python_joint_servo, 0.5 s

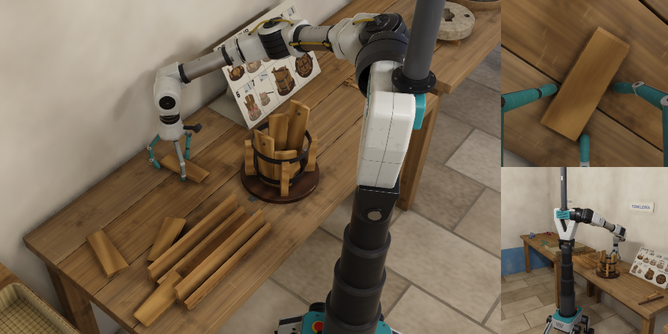R joints 59 39 -81 53 -104 67 131, 602 -301 11, 0 0 -100, 42 91 0, 98, tips 0 -54 200, 49 28 200, -49 28 199. Torso joints 523. Base. Camera 122 1075 1459, 12 -69 -71, -99 -17 0
arm.servo_j([1.026, 0.676, -1.412, 0.933, -1.810, 1.169, 2.278])
arm.gripper.move(0.098)
arm.move_thumb(0.000, -0.054, 0.200)
arm.move_index(0.049, 0.028, 0.200)
arm.move_middle(-0.049, 0.028, 0.199)
torso.move(0.523)
base.move(0.000, 0.000, 0.000)

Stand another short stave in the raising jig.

arm.servo_j([1.025, 0.673, -1.414, 0.928, -1.812, 1.169, 2.279])
arm.gripper.move(0.079)
arm.move_thumb(0.000, -0.052, 0.200)
arm.move_index(0.042, 0.025, 0.199)
arm.move_middle(-0.031, 0.018, 0.199)
